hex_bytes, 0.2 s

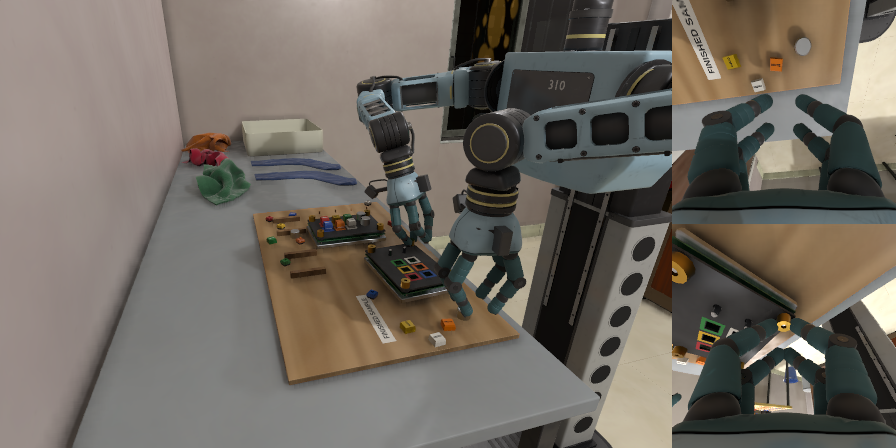R 170 343 734, 30 93 -20, 56 0 83, 10, tips 18 -13 130, 19 13 131, -19 5 130, -19 -6 130. L 194 310 463, 0 100 0, 99 0 12, 23, tips 19 19 131, 19 -20 131, -19 -19 131, -19 19 131. Base. Camera 403, 0 39 92, 100 0 0

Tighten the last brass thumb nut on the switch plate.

8177AD7FB9E880ACE9FFF800800800800800800800800800800800800800800800800800800CC6800800800800800800800800800800800800800800800
